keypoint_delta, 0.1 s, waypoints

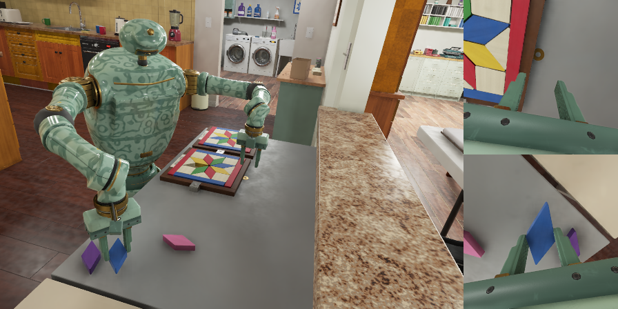R -230 529 537, 0 100 0, -78 0 -62, 40. L 110 508 1008, -2 100 -1, 97 1 -26, 46. Base. Camera 592, 4 43 90, 100 -8 0

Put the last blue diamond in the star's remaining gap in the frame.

R516470568467500477534500520 L501500498504500503504502503 B500500500
